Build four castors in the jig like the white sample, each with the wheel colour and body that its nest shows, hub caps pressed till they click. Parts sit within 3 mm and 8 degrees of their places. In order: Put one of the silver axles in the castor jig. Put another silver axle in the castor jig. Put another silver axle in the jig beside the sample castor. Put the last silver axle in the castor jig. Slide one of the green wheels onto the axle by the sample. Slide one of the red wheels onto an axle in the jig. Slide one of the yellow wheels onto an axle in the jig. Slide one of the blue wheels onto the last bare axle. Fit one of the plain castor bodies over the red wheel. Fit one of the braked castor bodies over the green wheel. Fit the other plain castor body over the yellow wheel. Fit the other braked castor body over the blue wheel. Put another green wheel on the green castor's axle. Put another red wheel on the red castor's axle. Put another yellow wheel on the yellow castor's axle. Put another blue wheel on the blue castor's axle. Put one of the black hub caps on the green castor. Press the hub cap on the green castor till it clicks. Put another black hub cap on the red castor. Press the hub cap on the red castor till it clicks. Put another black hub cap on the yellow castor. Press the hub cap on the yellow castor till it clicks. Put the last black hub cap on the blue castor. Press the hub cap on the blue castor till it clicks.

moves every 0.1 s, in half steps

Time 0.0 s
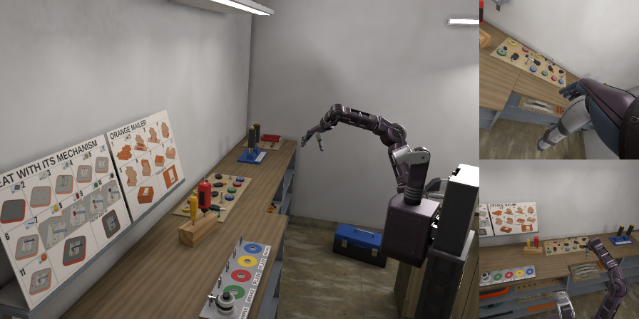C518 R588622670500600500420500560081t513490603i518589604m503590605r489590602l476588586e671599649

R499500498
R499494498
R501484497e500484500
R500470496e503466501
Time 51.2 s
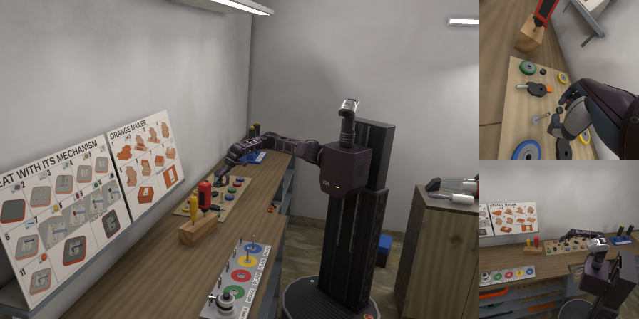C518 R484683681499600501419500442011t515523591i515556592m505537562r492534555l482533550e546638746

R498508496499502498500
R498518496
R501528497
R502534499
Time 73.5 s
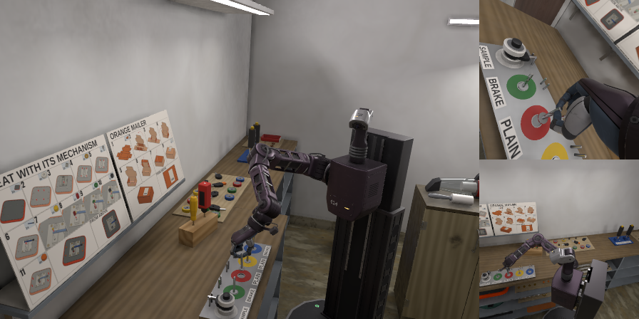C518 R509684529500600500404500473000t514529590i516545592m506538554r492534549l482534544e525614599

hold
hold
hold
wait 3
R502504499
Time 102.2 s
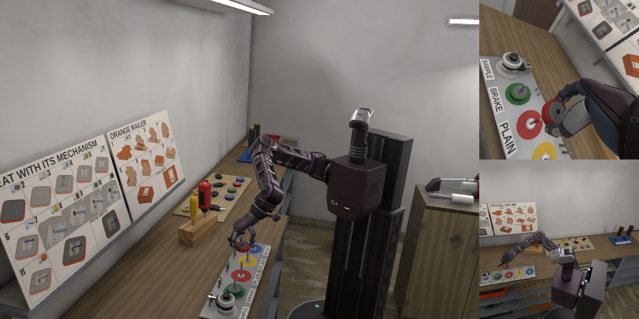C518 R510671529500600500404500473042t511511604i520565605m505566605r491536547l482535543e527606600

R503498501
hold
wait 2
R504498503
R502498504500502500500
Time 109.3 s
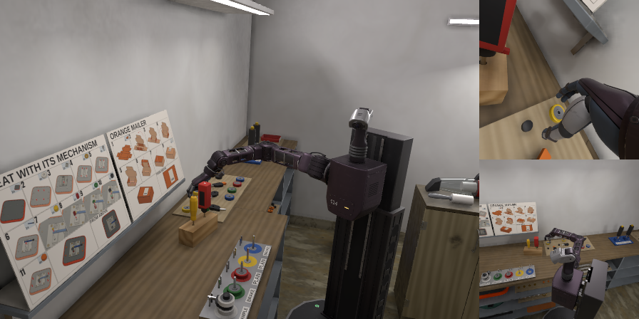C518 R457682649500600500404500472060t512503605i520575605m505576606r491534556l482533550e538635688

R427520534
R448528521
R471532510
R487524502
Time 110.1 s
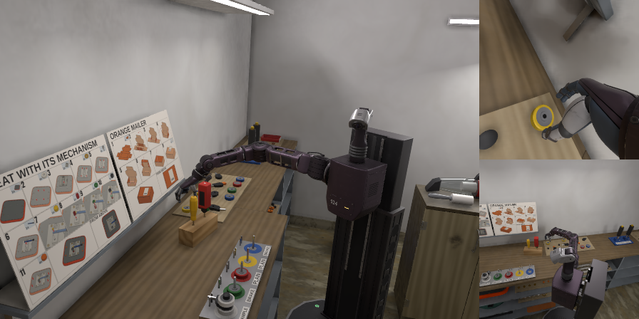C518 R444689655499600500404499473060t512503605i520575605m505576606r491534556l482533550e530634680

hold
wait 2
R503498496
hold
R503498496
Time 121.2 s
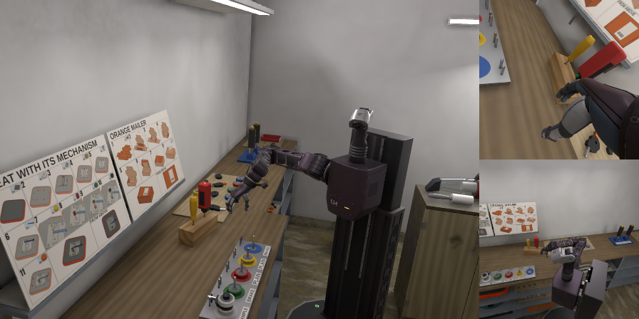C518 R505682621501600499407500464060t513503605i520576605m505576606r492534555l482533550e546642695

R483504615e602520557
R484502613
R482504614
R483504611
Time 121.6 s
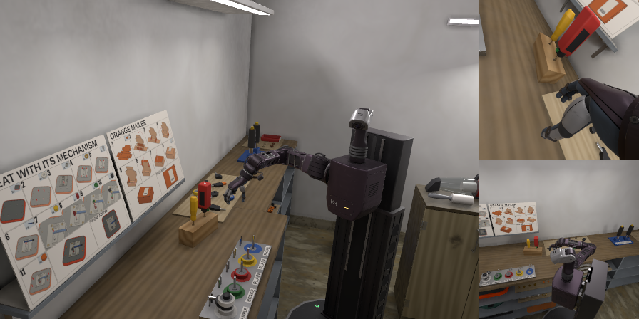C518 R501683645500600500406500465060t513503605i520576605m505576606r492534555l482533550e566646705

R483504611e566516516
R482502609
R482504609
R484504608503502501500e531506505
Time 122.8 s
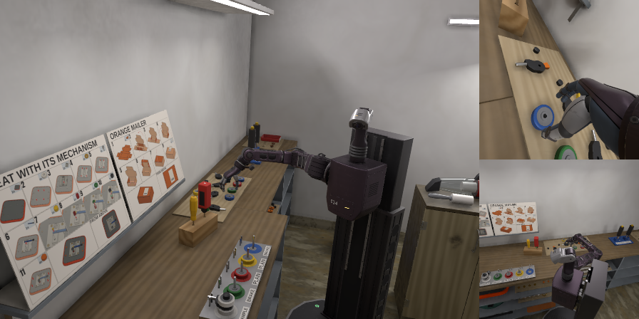C518 R494689694500600500406500465060t513503605i520576605m505576606r492534555l482533550e581650708

hold
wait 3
R498498496
R497498495
hold
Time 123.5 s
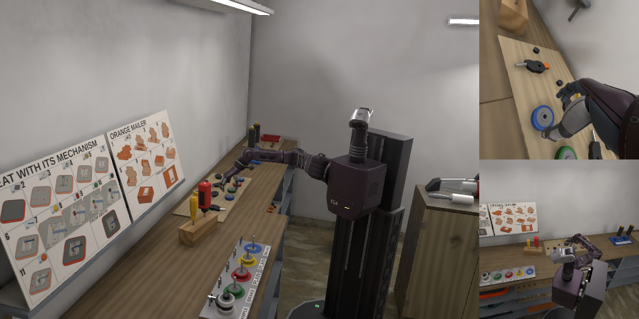C518 R494689693500600500406500466060t513503605i520576605m505576606r492534555l482533550e581650708

hold
R499500498
hold
R501506497
R501516497
R501526497
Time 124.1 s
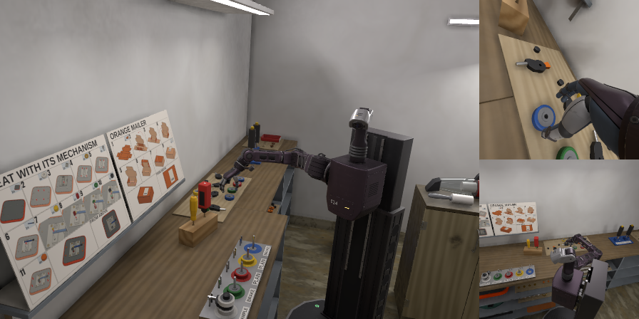C518 R494691693500600500406500465060t513503605i520576605m505576606r492534555l482533550e581650708

R499536498
R502538499t500504500i500496500m500495500
R502532499
R501520497t500504500i500496500m500495500
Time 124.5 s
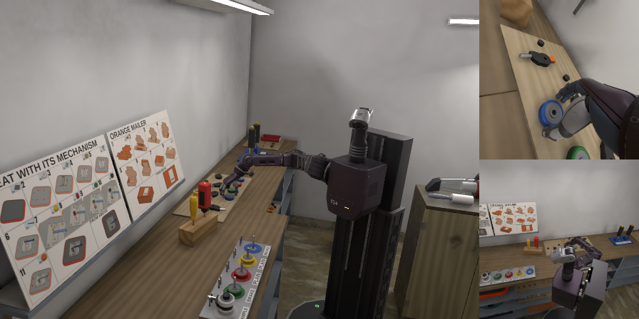C518 R494698694500600500406500466054t513506605i520573605m505572606r492534555l482533550e581652707

R499512498t500504500i500495500m500495500
Rt500504500m500495500
Rt500504500i500495500m500495500
R500500496t500504500i500495500m500494500
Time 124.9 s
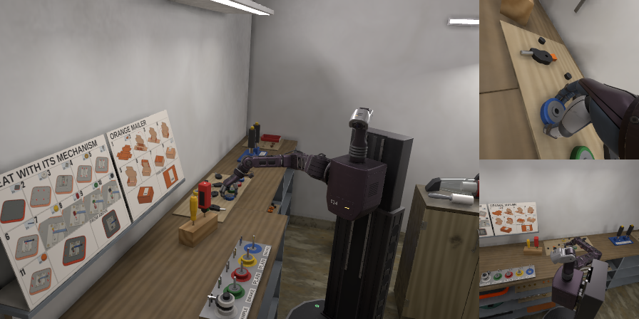C518 R494700694500600500406500466046t513509605i520568605m505567606r492534555l482533550e581652707

Rt500499500i500495500m500500499
Rt500504500i500499500m500498499
Rt500514498i499496499m500494498r500500498l500500499
Rt501524496i499492498m500490497l501500498
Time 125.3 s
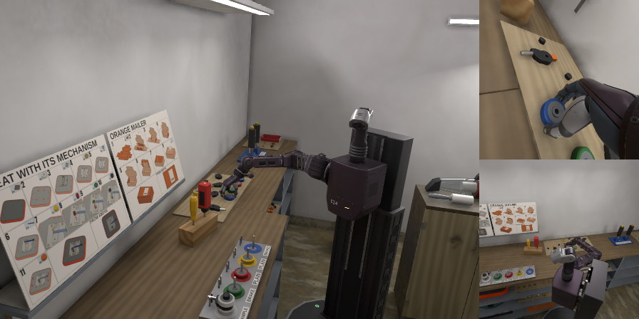C518 R494700693500600500406500466044t513510604i520566605m505566605r492534554l482533549e581652707

R501494497t501524495i499490498m500489497r500500497
R500476496t502524496i499488499m500487497l501500498e500502500
R501456488r500500498l500500498
R501446462500498500500r500500498l500500498
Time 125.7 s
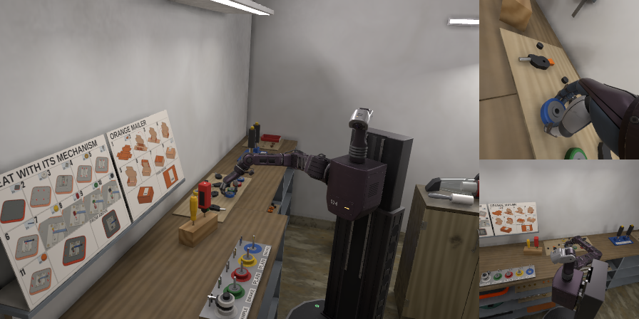C518 R494694692500600500406500466042t513511605i520566606m505566605r492534552l483533547e581652708

R500448433i499488498r499500498l500500498
R500458406500496500500
R501470390t501524495r500500498l500501498e471490496
R503478385500494500500e463494494
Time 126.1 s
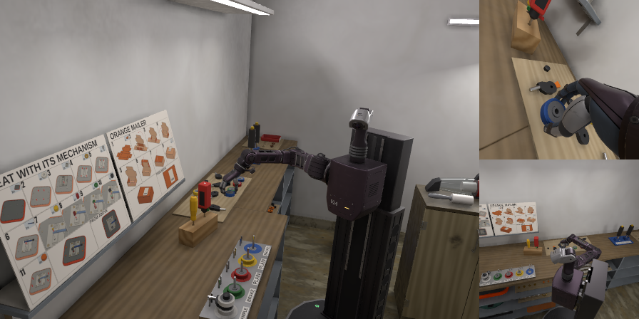C518 R494686673500600500407500463042t513510605i521565606m506565605r492534550l482533545e578648708

R505482384500494500500e455492491
R508484385499494498500i498489498r500501498l500501499e451488491
R510484386497494499500e444486485
R513482386498494501500e439484481
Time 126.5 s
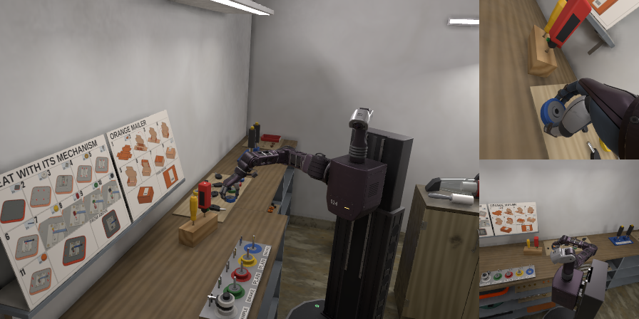C518 R496683649500600500409500459042t513511605i520565605m505566605r492535548l482534543e567646705

R518482386500492500500e431482474
R522482387500492500500
R523482388500492500500t502524495r499501499l500501499
R527482388500490500500
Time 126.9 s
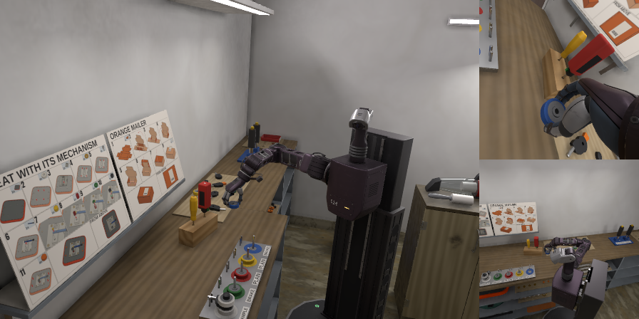C518 R500679626500600501411500454042t513511605i520566605m505566605r492535547l482535543e552641699

R533484390497490499500
R535482391497492499500
R538482392500494500500
R541482393500494500500
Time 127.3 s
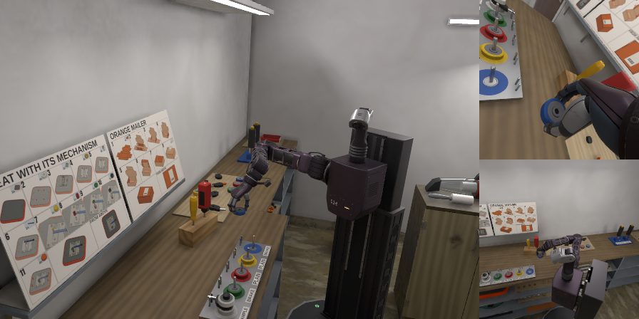C518 R508676604500600500414500449042t513511605i520566605m505566605r491536547l482535543e535634686

R543484394e429458406
R546484399e438450401
R542484405e451436397
R538486419e467434407
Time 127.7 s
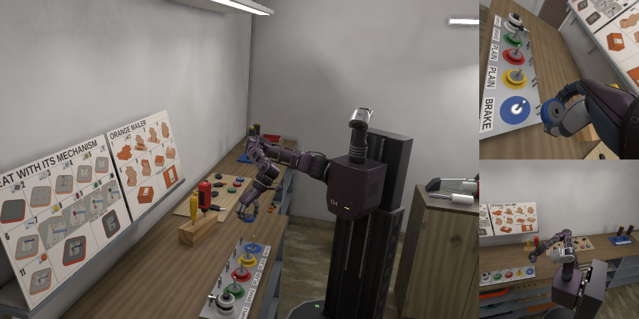C518 R515673586500600500414500448042t513511605i520566605m505566605r491536547l482535543e522623665

R533486432e482436418
R526490449e492448435
R520492463e498460452
R512496479e501474475
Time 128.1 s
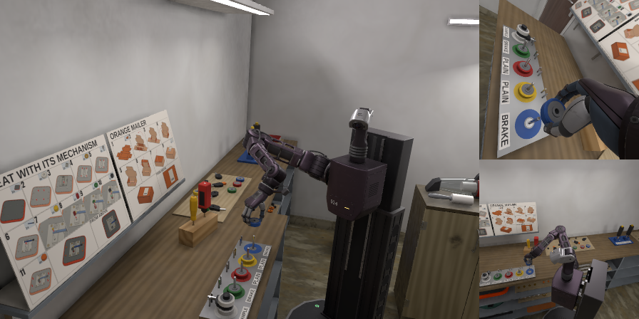C518 R521671574500600500414500448042t513511605i520566605m505566605r491536547l482535543e520612650

R505498493e501492493
hold
hold
R502500499500502500500
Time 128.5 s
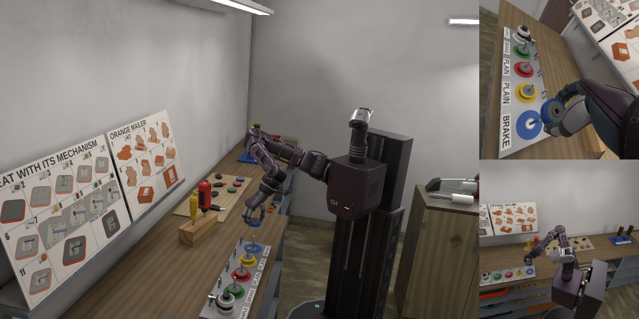C518 R521671574500600500414500448042t513511605i520566605m505566605r491536547l482535543e520610649

hold
R502498499500500500500
hold
hold
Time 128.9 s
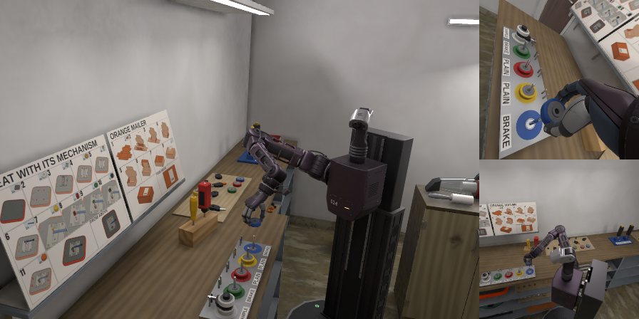C518 R521671574500600500414500449042t513511605i520566605m505566605r491536547l482535543e520610649

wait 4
R503500501
hold
hold
hold
R503508501
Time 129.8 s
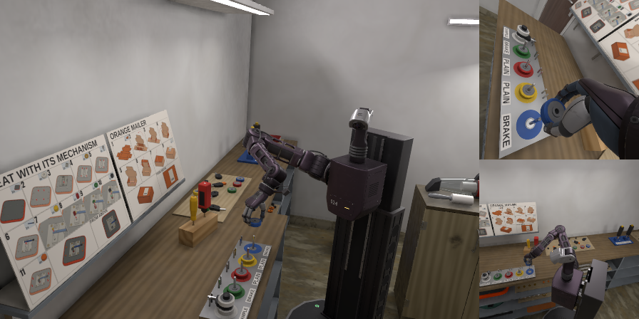C518 R521671574500600500414500449042t513511605i520566605m505566605r491536547l482535543e520611649

R501520502
R501532502
R502538499
R504538498
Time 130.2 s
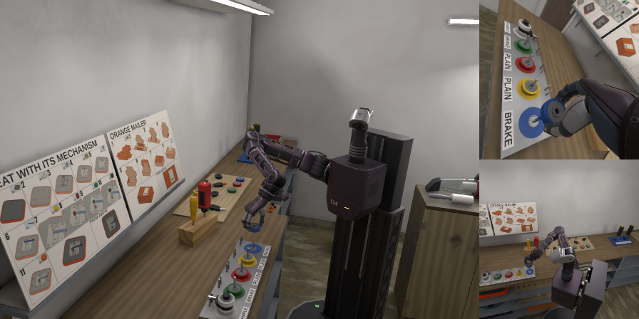C518 R521678574500600500414500449042t513511605i520566605m505566605r491536547l482535543e519614648

R502534499t500524495i499489498
R502526499
R502520499
R502514499
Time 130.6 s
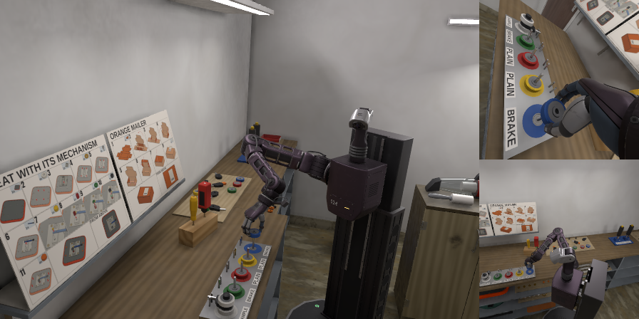C518 R521683574500600500414500449042t512511605i520566605m505566605r491536547l482535543e517617647

R502510499
R502508499
R502506499
hold
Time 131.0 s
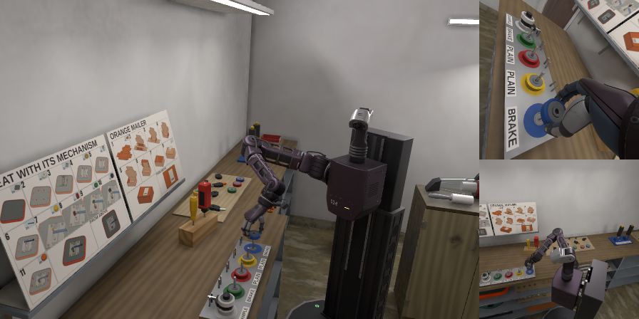C518 R521685574500600500414500449042t512511605i520566605m505566605r491536547l482535543e517618646

hold
hold
R502510499
R502524499t502524495e497508495
R502538499e495516489
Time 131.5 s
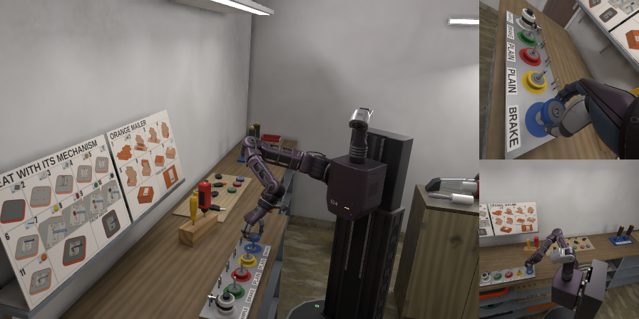C518 R521688574500600500414500449042t512511605i520566605m505566605r491536547l482535543e517619645

R502542499e495522489
R503536501e496520491
R503528501
R502520499
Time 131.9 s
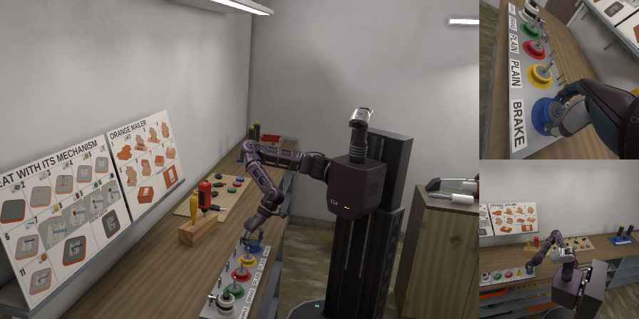C518 R521695574500600500414500449042t513511605i520566605m505566605r491536547l482535543e516623643

R502516499t502518497i499492499m499490498
R502510499t501506500i500497500m500497500
Rt500499500i500501500m500501500
R502502499t499497500i500503500m501503500
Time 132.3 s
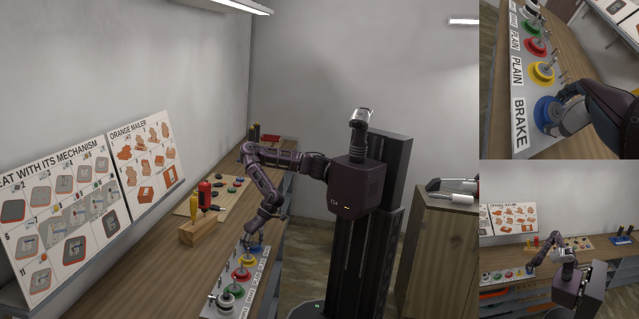C518 R521697574500600500414500449045t513509605i521566606m505566606r491536547l482535543e515625643

R502500499t499496500i500505500m500505500
Rt499495500i500507500m500507500r500499504l500499503
Rt500497500i500505500m500505500r500499503
Rr500498506l500499504
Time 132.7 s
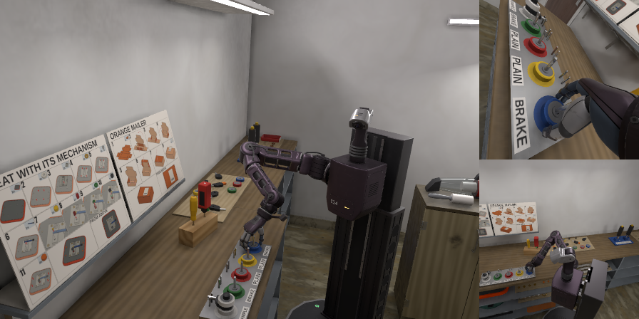C518 R521698574500600500414500449056t512505605i521573606m505573606r491535550l481534545e515625643

R502486499t500501500i499500500r500500503l501498503
R502466499r500500503l501498503
R497446508t500502500m500498500r500500503l501499503
R486434527500502500500t500509500i500496500m500495499r500500502l501500501
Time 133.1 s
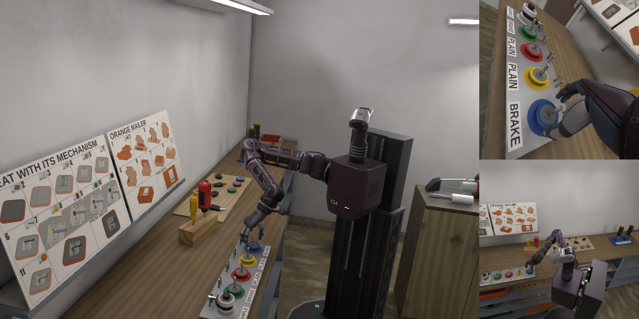C518 R520690575500600500414500449054t513506605i520573606m506573606r491534554l482533549e516622645

R473438549500506500500t500503500i500499500m500498500r500499502l500500502
R459456574500508500500t501512499i500494500m500494499r500500499l500500499e534498601
R449478590500512500500t500497500i500501500m500502501r500500501l500500501e542520613
R447492595500514500500i500501500m500502500
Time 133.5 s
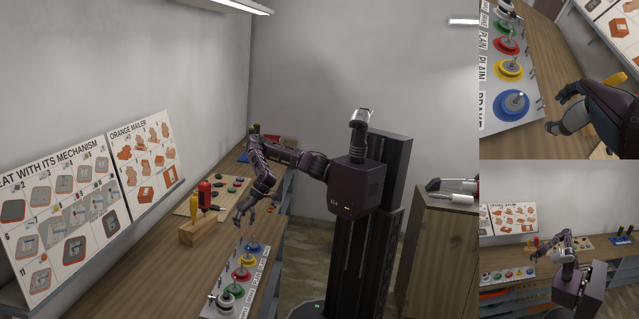C518 R511682591500600499411500455045t513512605i520570606m506569605r491534555l482533549e523621665

R446500598503514501500
R448502597503514501500
R450502598501514502500
R451502600500514500500
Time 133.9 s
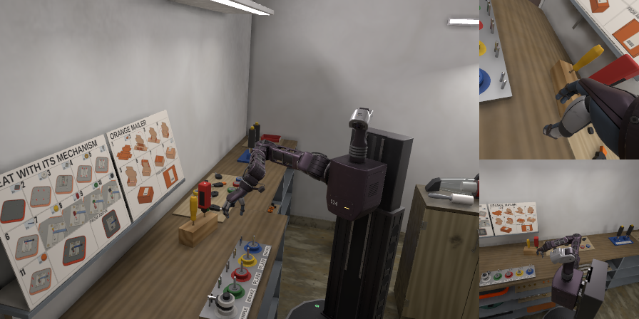C518 R500683612500600499407500464051t513508605i520572606m506572605r491534555l482533550e535633685

R454502601503516501500
R456502600503516501500
R457502604501516502500
R460502604500514500500
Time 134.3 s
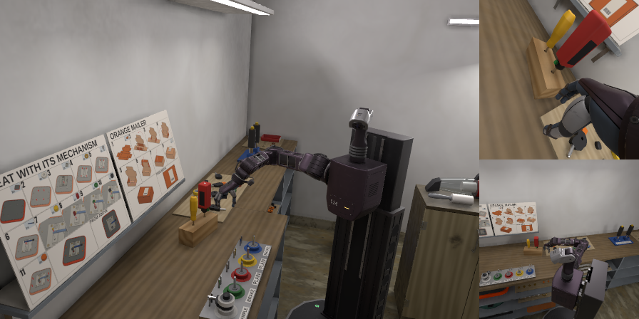C518 R491683633500600499403500474051t513508605i520572606m506572605r491534555l482533550e548643696

R465502604500514500500
R465500604503514501500
R469502605503516501500
R470502606503516501500
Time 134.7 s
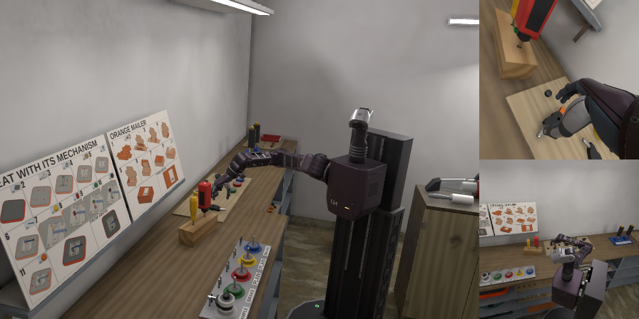C518 R484684655500600500401500485051t513508605i520572606m506572605r491534555l482533550e558648701

R473502607501514502500
R475502608500514500500e527514509
R478500609500516500500e521514505
R480500608503516501500e515510504
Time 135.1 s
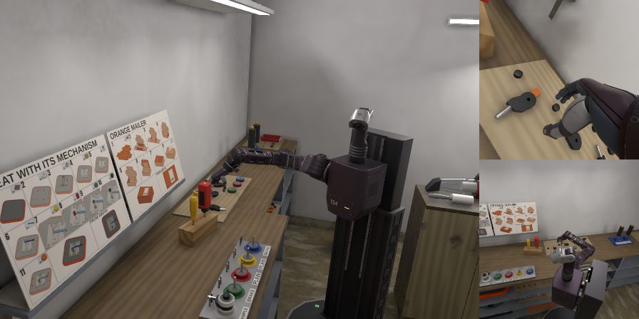C518 R478684678500600499400500495051t513508605i520572606m506572605r491534555l482533550e563650703

R481502605503512501500
R483502600501510502500
R486506589501508502500
R490512574502506499500
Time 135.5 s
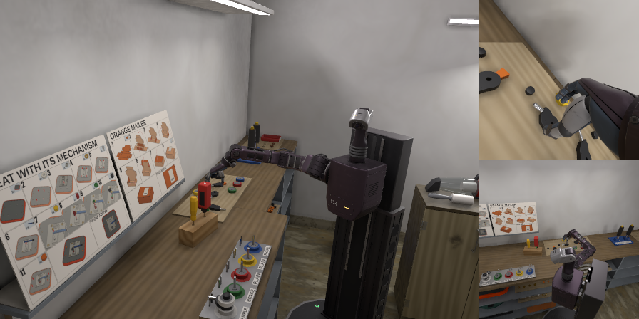C518 R475685699500600500400500502051t513508605i520572606m506572605r491534555l482533550e565650704

R491518554
R494524529
R497520513e498510496
R502510504
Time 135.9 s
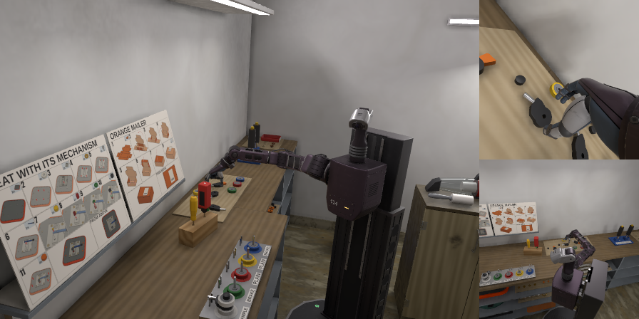C518 R474689705500600500400500502051t513508605i520572606m506572605r491534555l482533550e564650703

R502502499
hold
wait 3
R498498496
hold
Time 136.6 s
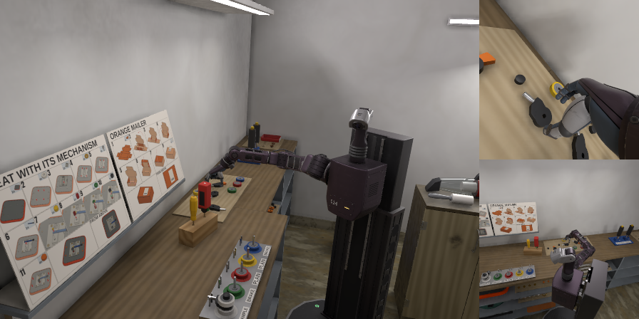C518 R474689705500600500400500502051t513508605i520572606m506572605r491534555l482533550e564651703

hold
hold
R500510496501500502500
R501522493
R502534495
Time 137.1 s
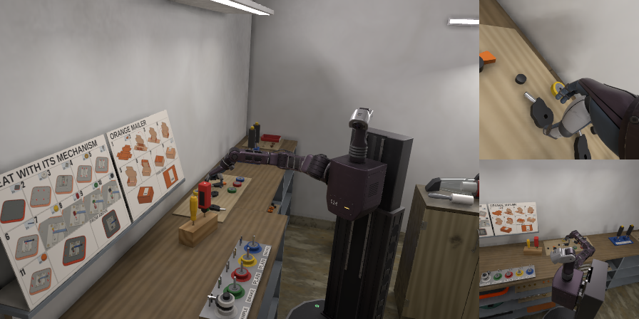C518 R474692704500600500400500502051t513508605i520572606m506572605r491534555l482533550e564651703

R501538497t500504500i500496500m500495500
R500536500
R501526497i500496500m500495500
R501514497t500504500i500495500m500495500
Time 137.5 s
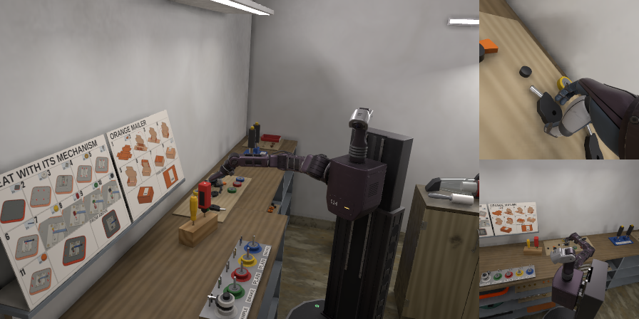C518 R474699704500600500400500502044t513511605i520568606m506567605r491534555l482533550e564653703

R501506497t500504500i500495500m500495500
R501502497i500495500m500495500
Rt500504500i500494500m500495500
Rt500499500i500499500m500495500
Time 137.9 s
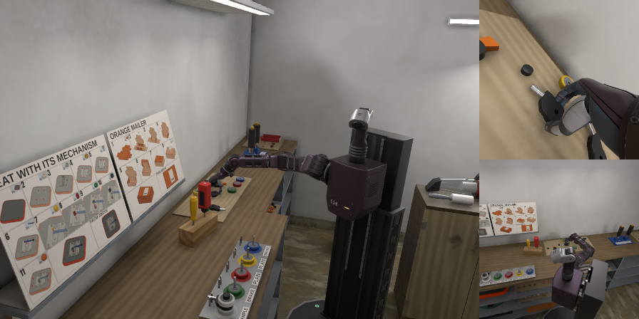C518 R474700704500600500400500502037t513513605i520563606m506562605r491534555l482533550e564653703

Rt500505499i500498499m500498499
Rt501514497i499494498m500496498r500500498l500500498
Rt502523495i499490498m499493497l501500498
Rt502524494i499489498m499490497r500500497
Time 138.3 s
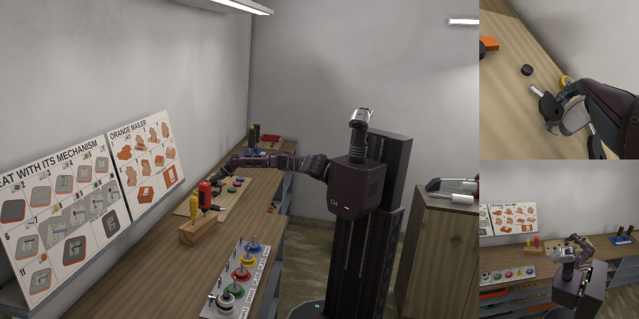C518 R474700704500600500400500502034t512515604i520562605m506562605r491534554l482533549e564653703

R501486497i499488498m499489497l501501498
R504466498r500500498
R515450495500508500500r500500498l500500498e512498505
R532446489500518500500i499488497r500500498l500500498
